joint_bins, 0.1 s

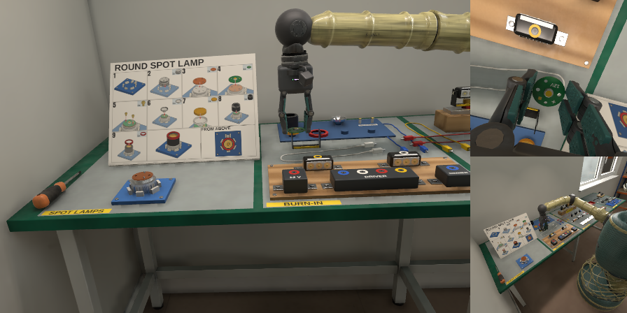R joints 102 42 89 102 101 95 -81, 736 -144 100, -1 0 -100, 62 78 -1, 44. Torso joints 398. Base. Camera 62 479 367, 79 -51 -35, -56 -82 -7

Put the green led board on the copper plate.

128 118 127 122 129 126 132 91 128 128 128 128
